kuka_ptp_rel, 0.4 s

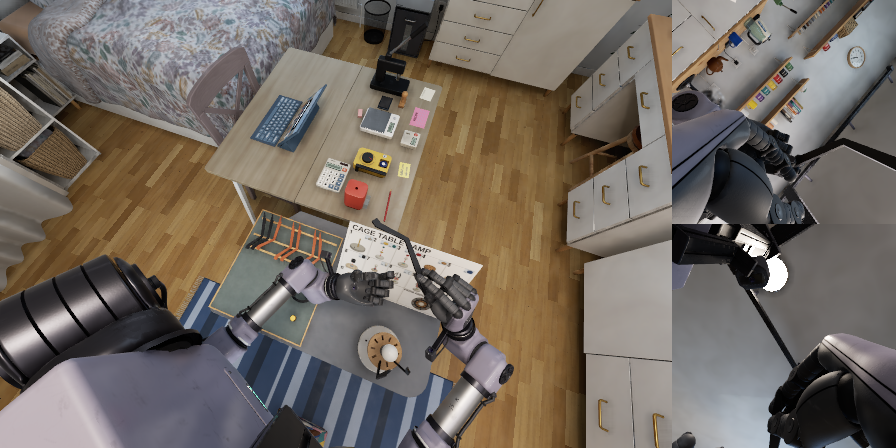R joints 0 2 99 140 -79 -83, 385 -17 516, 4 98 20, 5 -20 98, 0, tips 15 39 124, 21 54 126, 5 52 126, -12 42 56, -28 39 51. L joints -22 -5 108 131 -66 58, 341 43 481, 11 -23 97, -63 73 24, 9, tips 15 -30 124, 22 -63 125, 5 -43 74, -11 -40 66, -27 -38 59. Torso joints 639. Base. Head 44 67. Camera 202 40 1008, 28 27 -92, 69 -72 0

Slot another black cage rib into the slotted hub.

R: PTP_REL {A1 -0.04, A2 0.06, A3 0.04, A4 0.04, A5 0.01, A6 0.00}
L: PTP_REL {A1 -0.03, A2 -0.07, A3 0.00, A4 -0.05, A5 -0.04, A6 0.00}
L: GRIP(8.4)
SET_base({forward -21.9, left -7.1, turn_left 5.30})
